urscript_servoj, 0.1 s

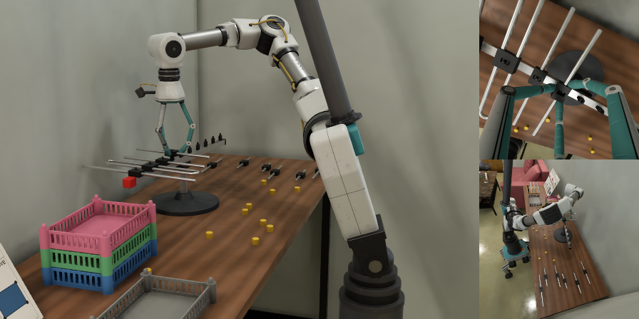R joints -13 138 42 99 -52 83 -35, 561 -204 177, 0 0 -100, -31 -95 0, 28, tips 0 -12 198, 20 13 199, -21 13 199. Torso joints 128. Base. Camera 140 1525 597, 13 -96 -24, -99 -13 0
servoj([-0.2306, 2.4053, 0.7256, 1.7300, -0.9074, 1.4508, -0.6110])
rq_move(215)
set_thumb([0.000, -0.012, 0.198])
set_index([0.020, 0.013, 0.199])
set_middle([-0.021, 0.013, 0.199])
set_torso([0.128])
set_base([0.000, 0.000, 0.0000])

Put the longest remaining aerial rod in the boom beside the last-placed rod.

servoj([-0.2388, 2.4033, 0.7204, 1.7427, -0.9150, 1.4334, -0.6043])
rq_move(237)
set_thumb([0.000, 0.003, 0.193])
set_index([-0.008, -0.001, 0.188])
set_middle([0.008, -0.002, 0.188])
set_base([0.000, 0.000, -0.0002])
